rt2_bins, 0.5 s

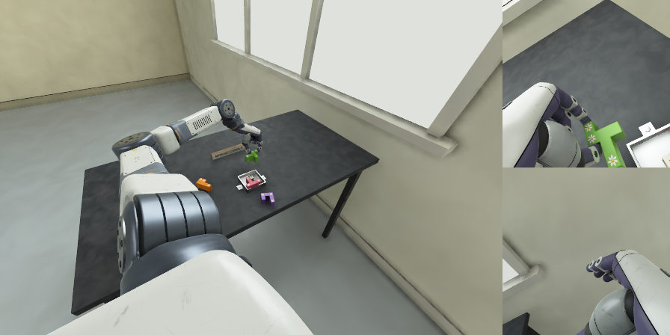R 562 -51 338, 50 74 -44, 84 -54 4, 96, tips 15 -12 123, 21 106 124, 4 106 125, -13 107 122, -28 104 102. L 436 644 98, 0 -18 -98, -100 0 1, 13, tips 15 -28 124, 16 -68 125, 6 -45 63, -10 -42 56, -22 -41 51. Camera 92 72 606, 37 64 -67, 86 -50 0

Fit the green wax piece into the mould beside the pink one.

0 128 128 128 128 128 128 0 128 128 128 128 128 128 128 128 128 128 128 128 128 128 128 125 110 129 127 128 57 254 128 128 128 128 128 128 128 128 128 128 128 128 128 128 128
